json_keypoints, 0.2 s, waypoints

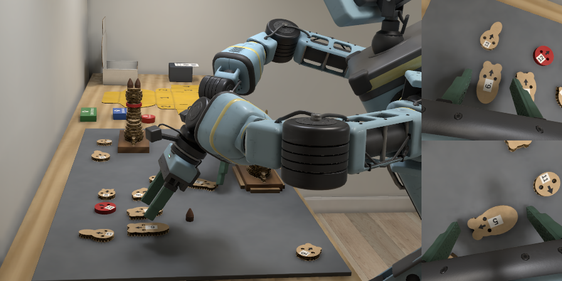R 546 72 41, 11 29 -95, 94 -34 0, 110. L 585 339 66, 50 22 -84, 40 -92 0, 64. Base. Camera 272 1290 515, 19 -94 -30, -98 -21 4
{"right": {"points": [532.9, 37.3, 154.7, 485.0, 94.5, 40.4, 607.1, 49.9, 40.9]}, "left": {"points": [524.8, 313.1, 166.9, 601.5, 300.6, 66.4, 568.1, 377.5, 66.3]}, "base": [0.0, 0.0, 0.000]}

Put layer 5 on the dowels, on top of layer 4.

{"right": {"points": [533.1, 39.3, 141.8, 485.4, 96.5, 27.5, 607.5, 52.0, 28.1]}, "left": {"points": [524.6, 312.7, 166.7, 601.3, 300.2, 66.1, 567.9, 377.0, 66.0]}, "base": [0.4, 0.1, -0.001]}
